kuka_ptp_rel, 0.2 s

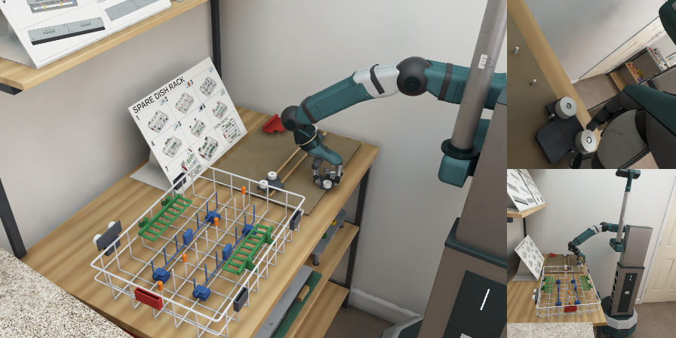R joints -103 77 49 91 170, -53 520 32, -10 -4 -99, 37 -93 0, 21, tips 15 22 124, 15 71 125, 7 43 73. Torso joints 751. Base. Camera -1249 30 998, 69 43 -58, 54 -84 0

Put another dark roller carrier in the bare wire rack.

PTP_REL {A1 0.30, A2 -6.69, A3 8.43, A4 -4.74, A5 -3.91}
GRIP(20.4)
